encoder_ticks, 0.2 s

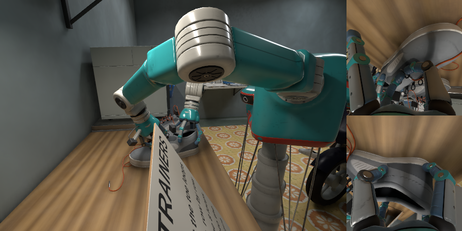R joints 97 4 -85 80 86 -55 -75, 369 194 58, 8 39 -92, -99 15 -3, 84, tips 0 -51 123, 56 0 123, 0 46 123, -57 0 124. L joints 93 70 -106 91 -46 67 60, 447 296 78, -22 -38 -90, 73 54 -41, 3, tips 0 9 112, 96 0 109, 0 -7 112, -92 0 112. Torso joints 457. Base. Camera 207 803 364, 31 -90 -30, -95 -32 -3
3147,2096,1079,2957,3025,1422,1195,84,0,-51,123,56,0,123,0,46,123,-57,0,124,3106,2850,843,3085,1529,2809,2729,3,0,9,112,96,0,109,0,-7,112,-92,0,112,457,0,0,2048

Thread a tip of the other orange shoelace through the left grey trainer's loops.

3140,2095,1079,2954,3025,1428,1188,69,0,-19,116,6,-1,110,6,2,107,-13,-1,116,3106,2848,844,3085,1530,2809,2728,0,0,4,110,95,0,109,0,-2,110,-96,0,108,457,0,0,2048
